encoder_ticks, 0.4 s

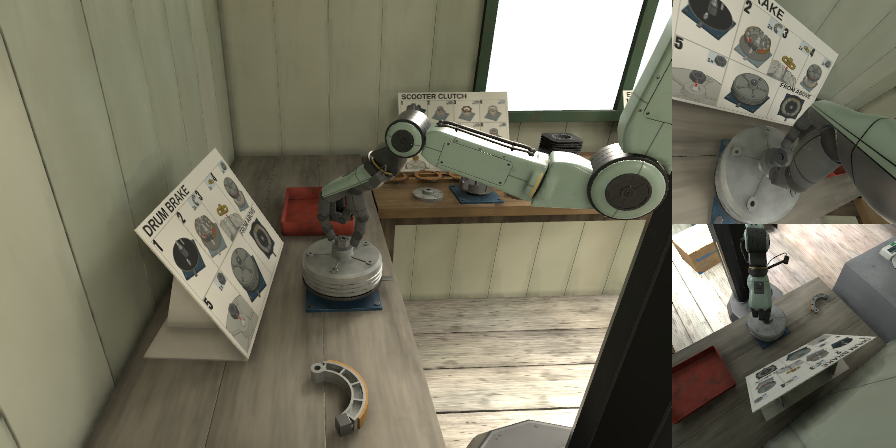R joints 39 3 100 -5 -67 9, 486 -328 136, 0 0 -100, 67 -74 0, 21, tips 20 28 149, 20 84 150, 8 52 89, -14 48 79. Torso joints 796. Camera 729 441 575, -25 -85 -45, -96 29 0
2493,2080,3189,1986,1290,2153,21,20,28,149,20,84,150,8,52,89,-14,48,79,796

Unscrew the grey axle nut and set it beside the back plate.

2401,2109,3154,1758,1185,2553,21,20,28,149,19,84,150,8,52,90,-14,48,79,796
